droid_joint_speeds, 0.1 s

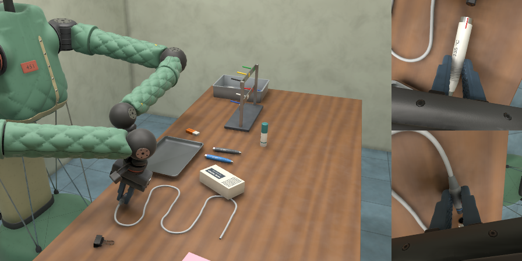R joints 89 48 -100 89 -81 96 -59, 792 -334 829, -34 -6 -94, -92 -17 34, 14. L joints 82 13 -93 97 59 -68 7, 769 -226 830, 37 -28 -88, -93 -17 -34, 17. Torso joints 593. Camera 1409 -1086 1530, -39 80 -45, 90 44 -1

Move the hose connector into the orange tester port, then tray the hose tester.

[0.00, 0.00, 0.00, 0.00, 0.00, 0.00, 0.00, 1.00, -0.03, 0.01, 0.06, -0.06, 0.20, 0.01, -0.10, 1.00, 0.000]
